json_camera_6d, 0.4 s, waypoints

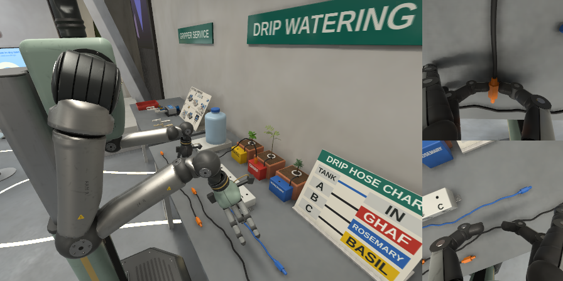R 99 239 654, 48 75 46, 16 45 -88, 28, tips 0 -24 129, 23 102 129, 0 22 130, -23 103 129. L -148 148 1134, -8 89 44, 34 44 -83, 10, tips 0 17 129, 23 -97 134, 0 -11 128, -23 -90 139. Base. Camera 1452, -3 -89 -46
{"right": {"position": [0.099, 0.239, 0.654], "rotation": [0.865, -0.492, -0.096, 0.156, 0.446, -0.881], "gripper": 0.028, "thumb": [0.000, -0.024, 0.129], "index": [0.023, 0.102, 0.129], "middle": [0.000, 0.022, 0.130], "ring": [-0.023, 0.103, 0.129]}, "left": {"position": [-0.148, 0.148, 1.134], "rotation": [0.936, -0.087, 0.340, 0.342, 0.441, -0.830], "gripper": 0.010, "thumb": [0.000, 0.017, 0.129], "index": [0.023, -0.097, 0.134], "middle": [0.000, -0.011, 0.128], "ring": [-0.023, -0.090, 0.139]}, "base": [0.000, 0.000, 0.000]}

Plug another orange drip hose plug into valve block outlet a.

{"right": {"position": [0.099, 0.239, 0.653], "rotation": [0.865, -0.493, -0.095, 0.156, 0.444, -0.882], "gripper": 0.027, "thumb": [0.000, -0.024, 0.129], "index": [0.023, 0.103, 0.129], "middle": [0.000, 0.022, 0.131], "ring": [-0.023, 0.103, 0.129]}, "left": {"position": [-0.118, 0.102, 1.086], "rotation": [0.949, -0.276, 0.154, 0.267, 0.439, -0.858], "gripper": 0.000, "thumb": [0.000, 0.004, 0.121], "index": [0.023, -0.089, 0.140], "middle": [0.000, 0.005, 0.120], "ring": [-0.023, -0.081, 0.144]}, "base": [0.000, 0.000, 0.000]}
